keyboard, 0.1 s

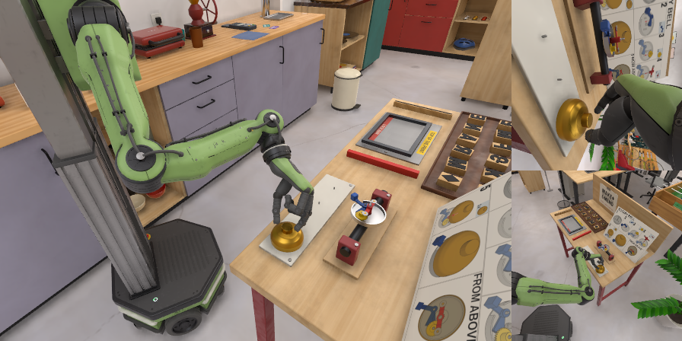R 45 493 446, -31 73 -61, 89 0 -45, 20, tips 15 22 125, 15 71 126, 7 44 75, -10 40 66. Base. Camera 1416, -3 61 79, 100 5 0

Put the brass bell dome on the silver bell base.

> f4 q1
